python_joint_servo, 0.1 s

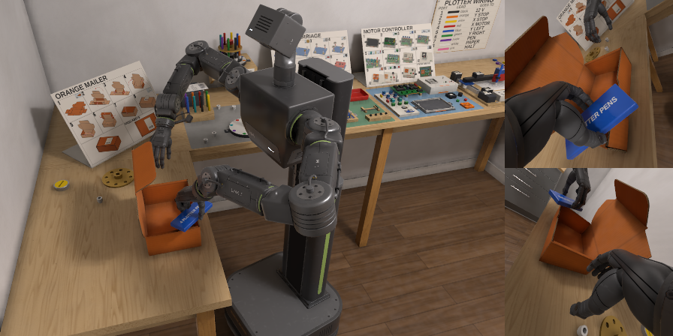R joints 42 93 -60 138 80 -32 -2, 373 -234 953, 9 11 -99, 67 73 14, 60, tips 13 3 104, 18 75 105, 3 76 105, -10 76 102, -23 77 91. L joints 95 53 -106 131 67 -40 23, 409 66 961, 6 -5 -100, -44 89 -7, 47, tips 13 -7 105, 20 -67 105, 5 -66 105, -9 -36 47, -18 -35 43. Torso joints 722. Base. Camera 743 947 1769, -43 -70 -57, -85 52 1
right.servo_j([0.740, 1.628, -1.040, 2.410, 1.396, -0.553, -0.029])
right.gripper.move(0.060)
right.move_thumb(0.013, 0.003, 0.104)
right.move_index(0.018, 0.075, 0.105)
right.move_middle(0.003, 0.076, 0.105)
right.move_ring(-0.010, 0.076, 0.102)
right.move_little(-0.023, 0.077, 0.091)
left.servo_j([1.657, 0.928, -1.857, 2.282, 1.178, -0.699, 0.394])
left.gripper.move(0.047)
left.move_thumb(0.013, -0.007, 0.105)
left.move_index(0.020, -0.067, 0.105)
left.move_middle(0.005, -0.066, 0.105)
left.move_ring(-0.009, -0.036, 0.047)
left.move_little(-0.018, -0.035, 0.043)
torso.move(0.722)
base.move(0.000, 0.000, 0.000)

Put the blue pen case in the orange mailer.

right.servo_j([0.739, 1.629, -1.041, 2.410, 1.399, -0.552, -0.031])
left.servo_j([1.573, 0.714, -1.765, 2.217, 0.925, -0.866, 0.834])
left.gripper.move(0.033)
left.move_thumb(0.013, -0.021, 0.104)
left.move_index(0.019, -0.061, 0.105)
left.move_middle(0.005, -0.058, 0.104)
left.move_ring(-0.009, -0.036, 0.046)
